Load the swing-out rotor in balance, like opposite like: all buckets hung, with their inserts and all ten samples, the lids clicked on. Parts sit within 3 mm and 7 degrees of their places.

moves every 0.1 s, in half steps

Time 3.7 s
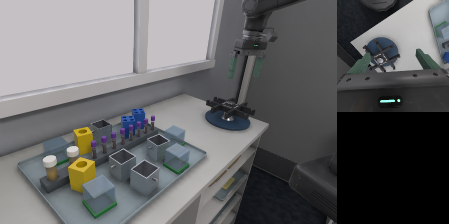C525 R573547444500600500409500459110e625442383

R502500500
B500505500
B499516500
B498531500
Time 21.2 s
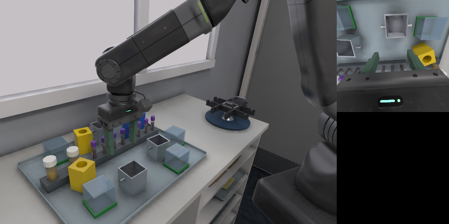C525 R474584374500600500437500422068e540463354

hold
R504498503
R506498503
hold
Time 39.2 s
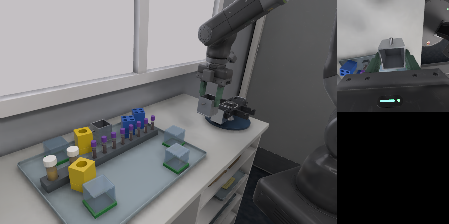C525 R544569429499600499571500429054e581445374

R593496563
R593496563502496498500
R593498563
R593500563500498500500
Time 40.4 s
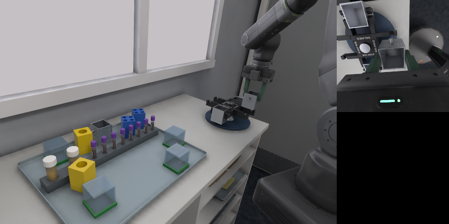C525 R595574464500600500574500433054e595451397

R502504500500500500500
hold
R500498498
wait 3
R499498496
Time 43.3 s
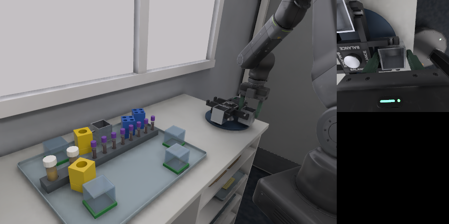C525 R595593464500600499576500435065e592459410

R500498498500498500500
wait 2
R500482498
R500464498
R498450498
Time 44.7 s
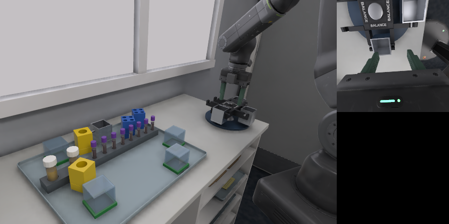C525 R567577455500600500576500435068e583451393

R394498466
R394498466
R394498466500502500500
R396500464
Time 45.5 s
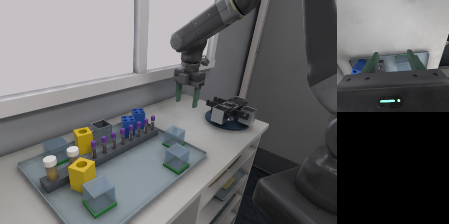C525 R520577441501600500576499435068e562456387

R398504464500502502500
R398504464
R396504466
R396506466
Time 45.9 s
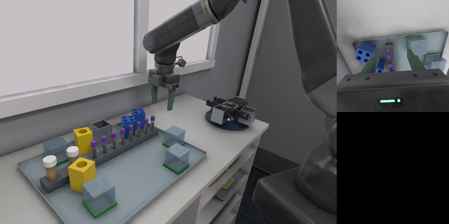C525 R497578434501600500575499434068e550462384

R398506466
R398506466
R398508466
R398510466
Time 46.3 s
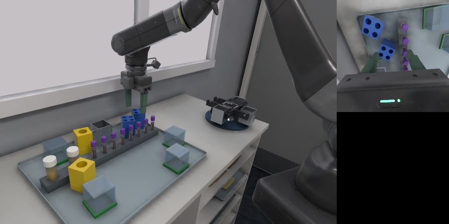C525 R473580426501600500575499434068e537471381

R400510467
R405512469
R417512473
R440510480
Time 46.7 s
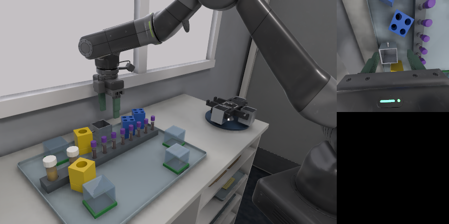C525 R452583420501600500575499434068e525483378

R462508485
R483502494
R496500497
hold
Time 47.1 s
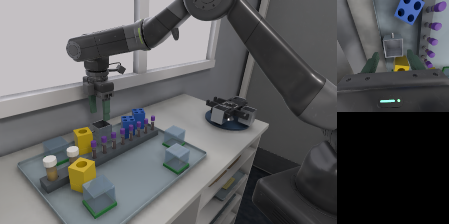C525 R447584418500600500575500434068e521487378

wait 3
R504496501
hold
hold
R504498499
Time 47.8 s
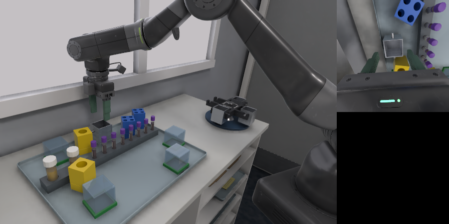C525 R447584418500600500575500434068e521487378

hold
R502500498
R504512499
R504526499
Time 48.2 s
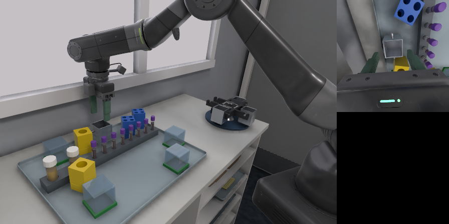C525 R447585418500600500575500434068e521487378

R504538499
R504544499
R504540499
R502532498
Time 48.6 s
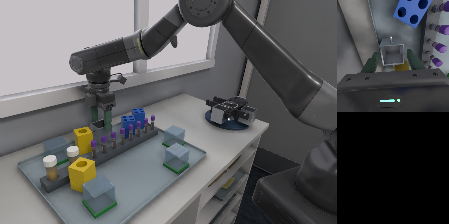C525 R448594418500600499575499434068e519491379

R502520498
R502512498
R502504500
hold
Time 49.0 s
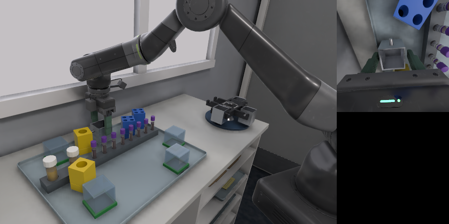C525 R448598418500600500575499434068e518493379

hold
R502496498502500500494
hold
R502498498500500500494
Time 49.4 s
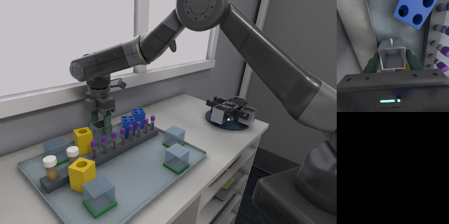C525 R448598418500600500575500434062e518493379

R502498500500500500494
hold
R502498498500500500494
hold
hold
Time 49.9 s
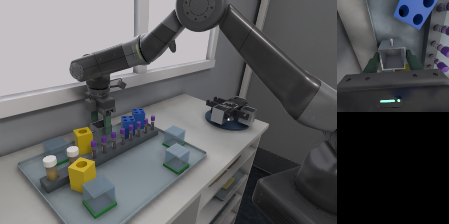C525 R448598418501600500575500434058e518493379

R502498498500500502494
R502498498500500502494
hold
hold
R502498500500500500494
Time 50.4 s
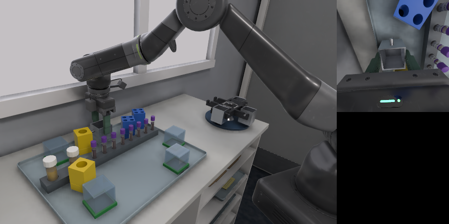C525 R448598418500600500575500434054e518493379

hold
hold
R504482499
R502464498
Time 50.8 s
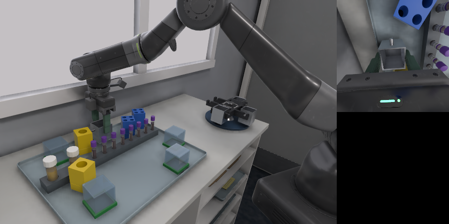C525 R448596418500600500575500434054e518492379

R502438498
R502420500
R504416501
R508428503
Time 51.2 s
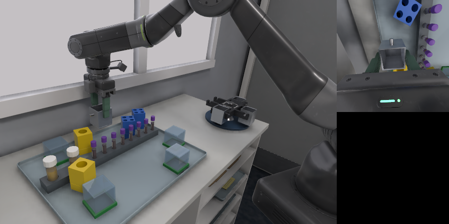C525 R448580418500600500575500434054e522485377

R524446513
R547460528
R571470544
R584474553
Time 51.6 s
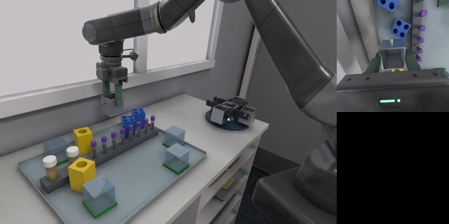C525 R459573426500600500575500434054e530477379

R591480558
R593484559
R593486559
R593486559
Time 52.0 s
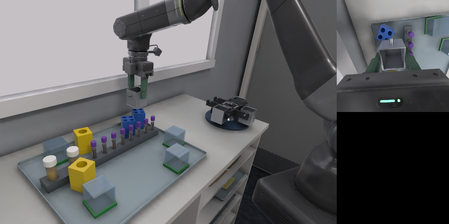C525 R479570438500600500575500434054e541469385

R593488559
R593490559
R591492558
R591494558
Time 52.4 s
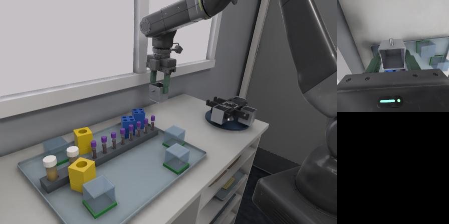C525 R498568451500600500575500434054e551464390

R593494559
R593494559
R593494559
R593498559500502498500
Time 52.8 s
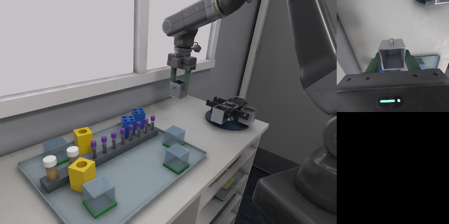C525 R518568464500600500575500434054e560461396

R593500559
R593500559
R593500559
R591502558
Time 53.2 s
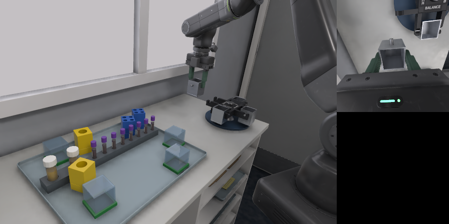C525 R538568478500600500575500433054e568461403

R591506558
R589510558
R584514553
R573516546
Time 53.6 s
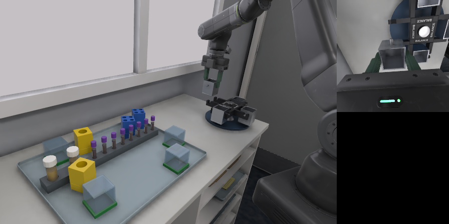C525 R557571490500600500575500433054e576464412

R550518531
R528518516
R511512506
hold
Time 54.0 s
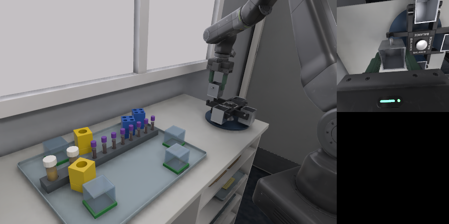C525 R563575494500600500575500433054e578467416

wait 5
R498498498
hold
hold
hold
R502506498
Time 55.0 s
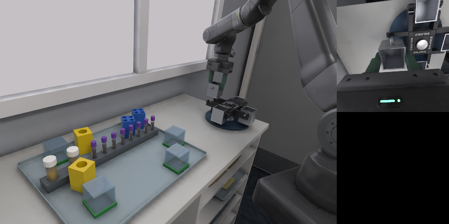C525 R562575493500600500575500433054e578467416

R502514498
R500520498
R501522496
R501530496
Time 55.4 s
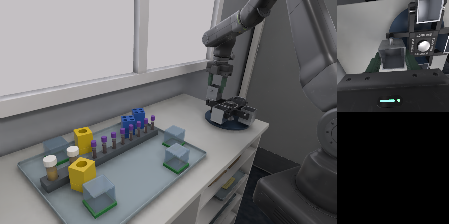C525 R562579493500600500575500433054e577468418

R500538498
R500542500
R500540498
R502532498
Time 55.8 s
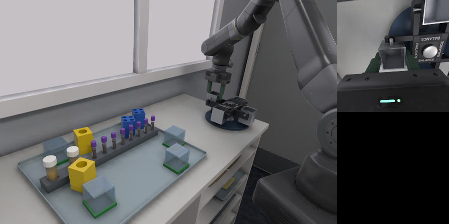C525 R562588493501600500575500433054e576472422

R500522498
R500514498500496500500
R500508498500494500500
hold
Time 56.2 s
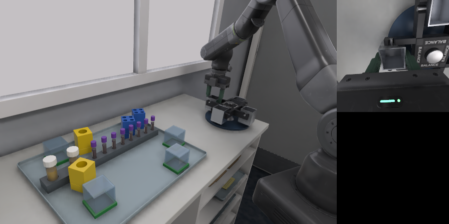C525 R562592493501600500576499435054e575474423

hold
R500500498500498500511
hold
hold
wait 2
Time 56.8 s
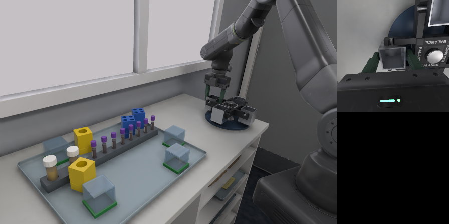C525 R562592493501600500576499435065e575474423

hold
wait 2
R502484498
R502470498
R500454498
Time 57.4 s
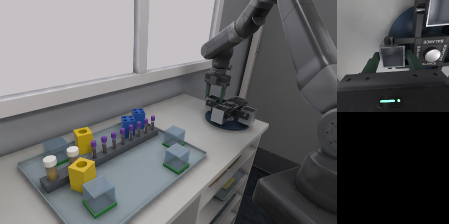C525 R562589493500600500576500435065e576473422

R495448495500500500494
R476452485
R455464472500504500500
R433472461500508500500
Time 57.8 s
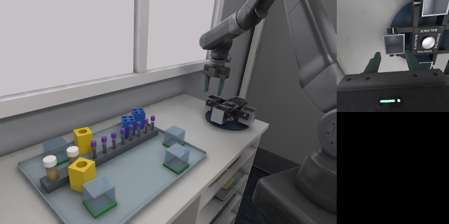C525 R557580491500600500576500435059e575468416

R419480453500510500500
R412486450500512500500
R410490448500514502500
R410494448500518502500
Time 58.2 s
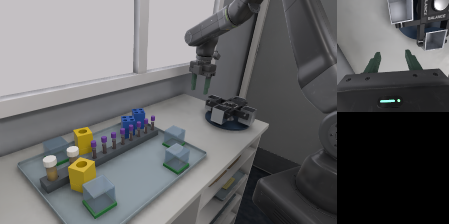C525 R539577480500600500569500428059e567466409

R410496448500520500500
R410498450500522500500
R410498450500522502500
R412500448500522502500
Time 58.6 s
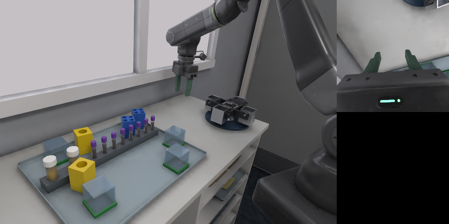C525 R518576470500600500557500418059e558466403

R412502448500522500500
R412504450500522500500
R412506448500520502500
R412510448500516502500
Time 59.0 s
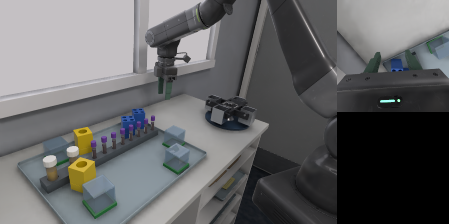C525 R499578458500600500543500410059e548470397

R414510450500514502500
R421512455500512500500
R433514461500510500500
R451514471
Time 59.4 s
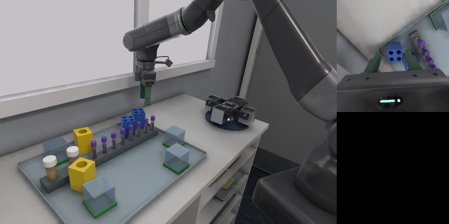C525 R481581449501600500534500406059e539475393

R470510482500502502500
R487504490
hold
hold
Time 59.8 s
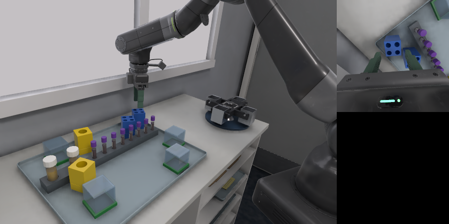C525 R477582446500600500533500406059e536477392

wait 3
R504498501
R506498501
hold
hold
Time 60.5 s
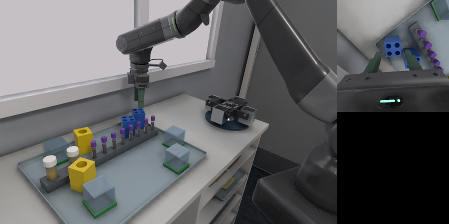C525 R477582447500600500533500406059e536477392

hold
R502510498
R502524498
R500532498
R502532498
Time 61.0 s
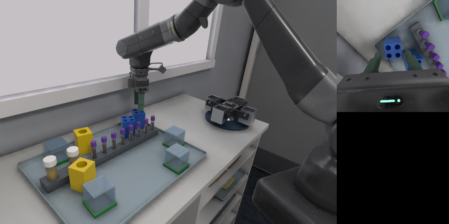C525 R477587447500600500533500406059e535479393

R502526498
R504518499
R502512498
R502506498
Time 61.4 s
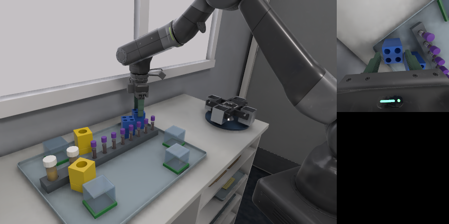C525 R477592446500600500533500406059e533481394

R502502498
hold
hold
R502498500500500500460
R502498500500500500460
